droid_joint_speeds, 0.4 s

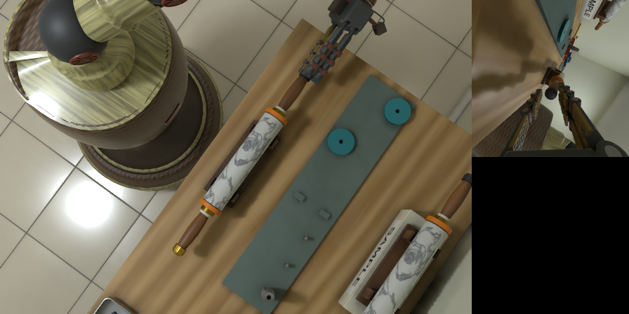R joints -53 58 17 76 -35 102 -134, 423 256 63, -3 -98 -21, 46 -20 87, 37. Torso joints 245. Base. Camera 467 -99 1352, -6 7 -100, 83 56 -1

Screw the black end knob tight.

[0.00, -0.01, 0.00, 0.01, 0.00, 0.00, -0.01, 0.85, 0.000, 0.000, 0.000, 0.000]
